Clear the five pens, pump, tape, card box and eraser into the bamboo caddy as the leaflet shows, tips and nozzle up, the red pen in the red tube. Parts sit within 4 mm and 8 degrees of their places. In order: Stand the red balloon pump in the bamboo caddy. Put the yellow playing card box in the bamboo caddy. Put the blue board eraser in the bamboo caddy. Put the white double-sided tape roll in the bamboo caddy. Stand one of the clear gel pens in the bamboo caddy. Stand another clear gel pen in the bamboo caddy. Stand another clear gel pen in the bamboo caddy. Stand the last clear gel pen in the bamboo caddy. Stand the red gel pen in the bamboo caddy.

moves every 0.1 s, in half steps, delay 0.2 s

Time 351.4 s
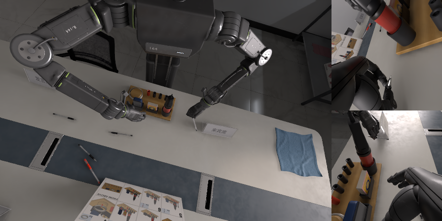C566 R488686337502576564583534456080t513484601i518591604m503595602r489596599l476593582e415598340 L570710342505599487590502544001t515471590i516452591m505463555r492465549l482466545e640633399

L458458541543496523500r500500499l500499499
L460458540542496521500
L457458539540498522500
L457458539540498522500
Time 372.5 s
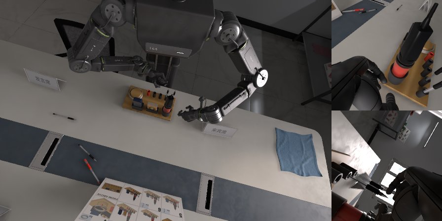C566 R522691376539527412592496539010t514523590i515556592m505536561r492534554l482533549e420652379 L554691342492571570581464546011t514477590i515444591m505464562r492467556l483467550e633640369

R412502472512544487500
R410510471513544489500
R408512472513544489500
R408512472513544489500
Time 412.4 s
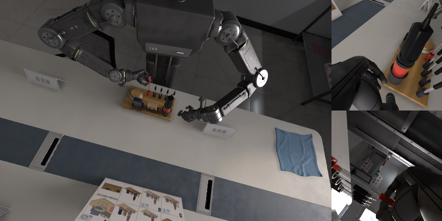C566 R505687379585522453548501588001t515529590i515548592m506537556r491535550l482534545e401629393 L554691342492571570581464546011t514477590i515444591m505464562r492467556l483467550e633640369

hold
R499500503500500500500
hold
hold
R501502502
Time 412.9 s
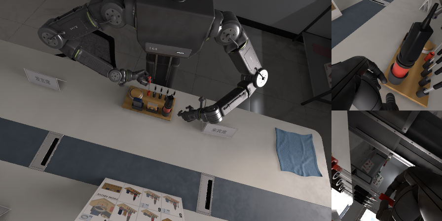C566 R505687379585523453548502588001t515529590i515548592m506537556r491535550l482534545e400629393 L554691342492571570581464546011t514477590i515444591m505464562r492467556l483467550e633640369

R500504500t500502499i501496498m500500501r500500501l500500501
R500506500
R501506502
R501508502
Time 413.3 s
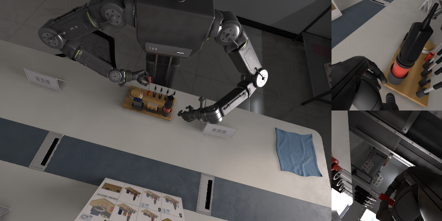C566 R505688379585523453548502588001t515528590i515548592m506536557r491535550l482534546e401630393 L554691342492571570581464546011t514477590i515444591m505464562r492467556l483467550e633640369

R501512502
R499520503
R499526503
R501534502
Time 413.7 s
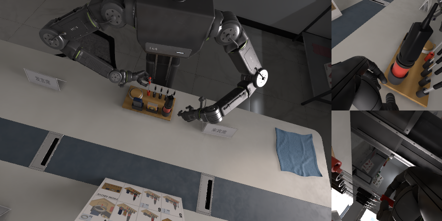C566 R505690379585523453548502588001t515528590i516547592m506536557r491535551l482534546e401631393 L554691342492571570581464546011t514477590i515444591m505464562r492467556l483467550e633640369

R501540502
R501540502
R501536502
R501524502
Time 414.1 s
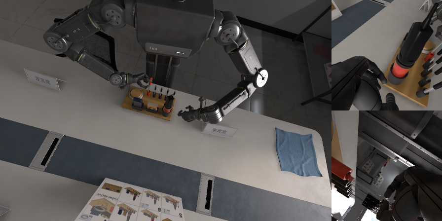C566 R505696379585523453548502588000t515529590i516546591m506536557r491535551l482534546e403634394 L554691342492571570581464546011t514477590i515444591m505464562r492467556l483467550e633640369

hold
hold
hold
hold
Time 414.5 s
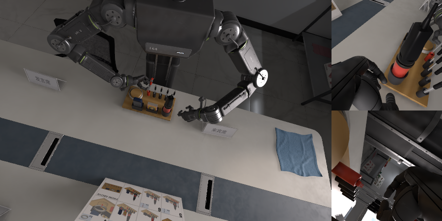C566 R505700379585523453548502588000t515529590i516546591m506536557r491535551l482534546e405637394 L554691342492571570581464546011t514477590i515444591m505464562r492467556l483467550e633640369

R499496503t500502500
R499494503
R501492502
R502494504t500503499
R503496505
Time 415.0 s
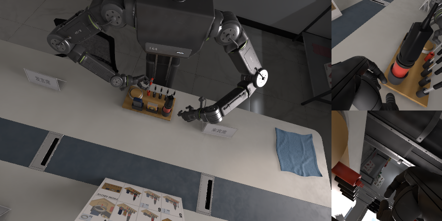C566 R505699379585523453548502588000t515529590i516546591m506536557r491535551l482534546e405637394 L554691342492571570581464546011t514477590i515444591m505464562r492467556l483467550e633640369

R503500505
R503500505
hold
hold
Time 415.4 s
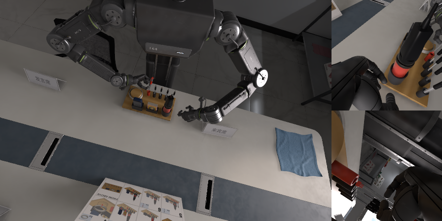C566 R506699380585523453548502588000t515529590i516546591m506536557r491535551l482534546e405636394 L554691342492571570581464546011t514477590i515444591m505464562r492467556l483467550e633640369

hold
R498502501
hold
R499504503
R501504502
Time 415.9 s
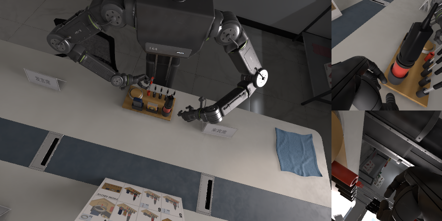C566 R506699380585523453548502588000t515529590i516546591m506536557r491535551l482534546e405637394 L554691342492571570581464546011t514477590i515444591m505464562r492467556l483467550e633640369

R501506502
R501506502
R499508503
R499508503
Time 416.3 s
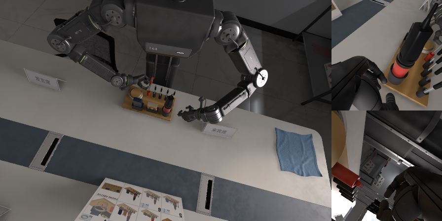C566 R506700380585523453548502588000t515529590i516546591m506536557r491535551l482534546e405637394 L554691342492571570581464546011t514477590i515444591m505464562r492467556l483467550e633640369

R499510503
R501510502
hold
hold
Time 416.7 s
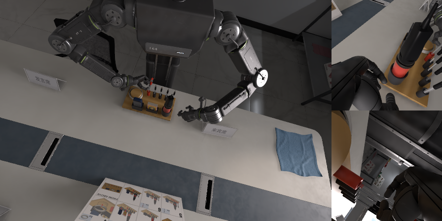C566 R506701380585523453548502588000t515529590i516546591m506536557r491535551l482534546e406638394 L554691342492571570581464546011t514477590i515444591m505464562r492467556l483467550e633640369

R499500503
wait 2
R498504501
R498508501
R499514503
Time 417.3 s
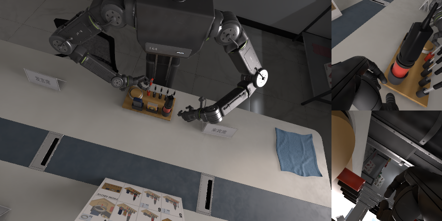C566 R505702380585523453548502588000t515529590i516546591m506536557r491535551l482534546e406639394 L554691342492571570581464546011t514477590i515444591m505464562r492467556l483467550e633640369

R499518503
R501522502e512514510
R500524500e513516512
R498524501e512516514
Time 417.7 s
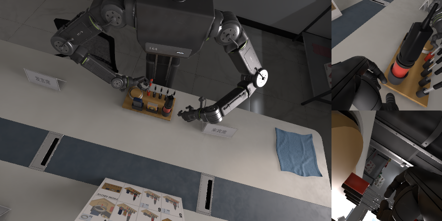C566 R505705380585523453548502588000t515529590i516546591m506536557r491535551l482534546e407640395 L554691342492571570581464546011t514477590i515444591m505464562r492467556l483467550e633640369

R499522503e511514513
R499518503
R499514503
R501510502
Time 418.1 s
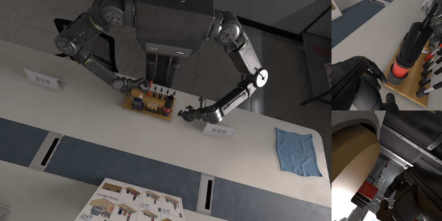C566 R505709380585523453548502588000t515529590i516546591m506536557r491535551l482534546e409643397 L554691342492571570581464546011t514477590i515444591m505464562r492467556l483467550e633641369

R501508502t500503498i500498500
hold
hold
hold
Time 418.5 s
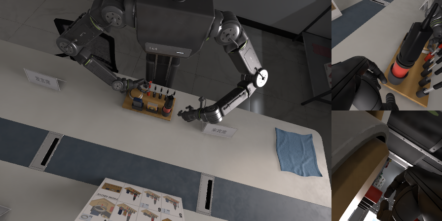C566 R505711380585523453548502588000t515529590i516546592m506536557r491535551l482534546e410644398 L554691342492571570581464546011t514477590i515444591m505464562r492467556l483467550e633640369

Rt500502499 L501498502
R499498503t500501500i500499500 L503498501
Rt500499500i500501500
R496496504i500502500 L506496499
R488494508t500497500i500503500 L517486494500502500500e513480491
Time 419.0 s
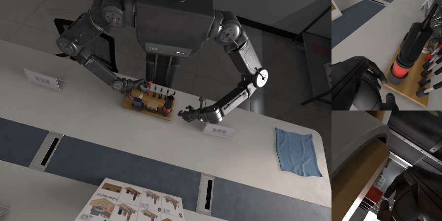C566 R505711380585523453548502588000t514529590i516546592m506536557r491535551l482534546e410644398 L554691342492571570581464546011t514477590i515444591m505464562r492467556l483467550e633640369

R478488513t500494500i499508500m500500502r500500502l500500501 L531474487e525462487
R466482521i499508500m500500503r500499503l500499502 L547462479e530450489
R458472528m500500504l501499502 L556456474
R456450538t500499501r500499502l501499502 L558456473
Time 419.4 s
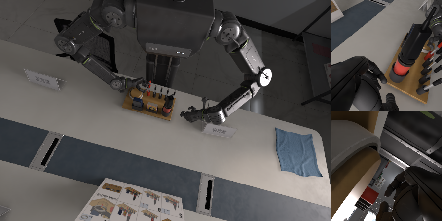C566 R502710382585523453548502588006t514525590i515551592m506536558r491535552l482534547e409642398 L558688340492571570581464546011t514477590i515444591m505464562r492467556l483467550e635637368

R458430546r500500502 L553458476e524454499
R461420547m500500501l500500502 L545464478e521454494
R463422543 L538470481
R468430538 L526480489
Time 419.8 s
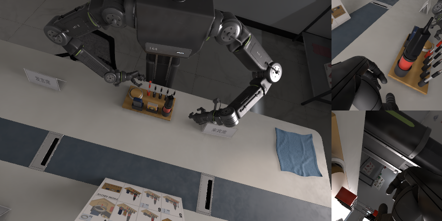C566 R494700388585524453548502588010t514523591i515556592m506536562r491534555l482533549e402632401 L568680335492571570581464546011t514477590i515444591m505464562r492467556l483467550e640628367

R472438534
R479448529
R483458524
R490474516
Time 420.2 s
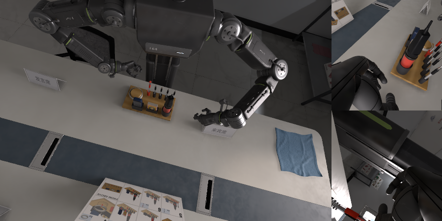C566 R489688395585524453548502588011t514523591i515556592m506536562r491534555l482533550e396618402 L572677333492571570581464546011t514477590i515444591m505464562r492467556l483467550e642623367

hold
R497496504
hold
hold
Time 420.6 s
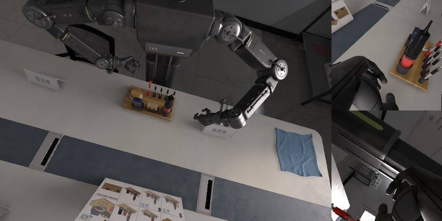C566 R487684397585523453548502588011t514523591i515556592m506536562r491534555l482533550e394612402 L572677333492571570581464546011t514477590i515444591m505464562r492467556l483467550e642623367

hold
hold
hold
hold
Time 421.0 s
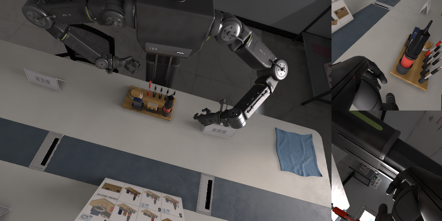C566 R487684397585523453548502588011t514523591i515556592m506536562r491534555l482533550e394612402 L572677333492571570581464546011t514477590i515444591m505464562r492467556l483467550e642623367

hold
hold
hold
hold
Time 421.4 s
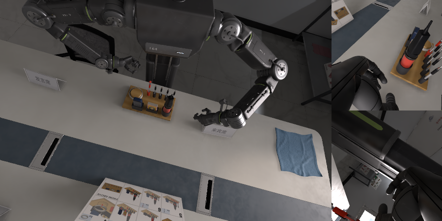C566 R487684397585523453548502588011t514523591i515556592m506536562r491534555l482533550e394612402 L572677333492571570581464546011t514477590i515444591m505464562r492467556l483467550e642623367

R501500502
done
